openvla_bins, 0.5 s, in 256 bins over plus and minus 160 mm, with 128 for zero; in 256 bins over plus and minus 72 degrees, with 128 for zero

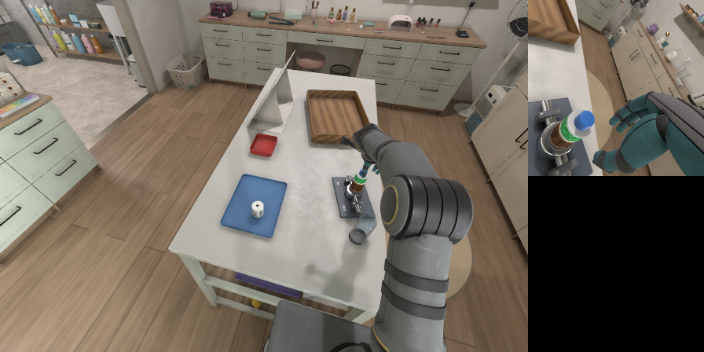R 354 -12 775, -1 67 74, 89 -33 31, 37, tips 13 15 104, 18 65 105, 3 65 105. Base. Head 16 48. Camera 1555, 0 -67 -74

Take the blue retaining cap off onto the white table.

129 122 132 128 133 134 119 128 128 128 128 128 128 128 128 128 128 128 128 128 128
